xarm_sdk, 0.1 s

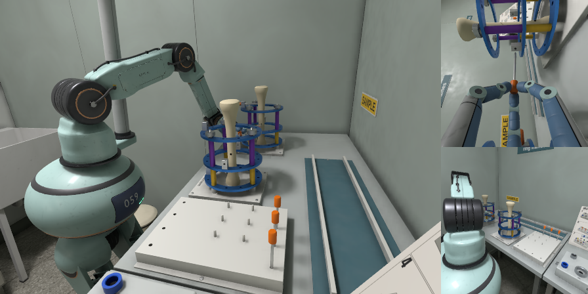R 359 341 92, 67 -74 -2, 39 37 -84, 10, tips 0 -14 146, 11 6 145, -10 5 145. Base. Camera 560 -535 349, -29 90 -33, 96 29 -6
arm.set_servo_cartesian([359.5, 341.2, 92.2, -91.2, 32.7, -138.6])
arm.set_gripper_position(58)
arm.move_thumb(0.0, -14.0, 145.6)
arm.move_index(11.2, 6.1, 145.5)
arm.move_middle(-10.5, 5.1, 145.1)
base.move(0.0, 0.0, 0.0)

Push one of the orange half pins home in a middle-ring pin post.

arm.set_servo_cartesian([358.4, 341.2, 84.8, -89.8, 30.0, -137.1])
arm.set_gripper_position(0)
arm.move_thumb(0.0, -4.0, 140.4)
arm.move_index(1.1, -2.5, 138.6)
arm.move_middle(-2.2, -0.6, 140.2)
base.move(0.0, 0.1, 0.0)
